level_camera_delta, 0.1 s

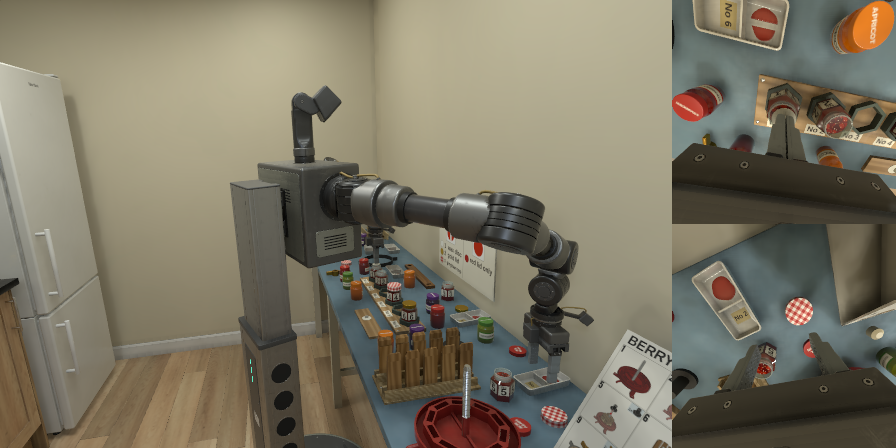R 468 574 848, -1 100 0, 6 0 -100, 68. L 157 580 1732, 0 100 0, 15 0 -99, 0. Base. Camera 692, -1 22 97, 100 5 0

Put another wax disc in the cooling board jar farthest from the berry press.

R516540471500500499500 L500500500500500500499 B500500500
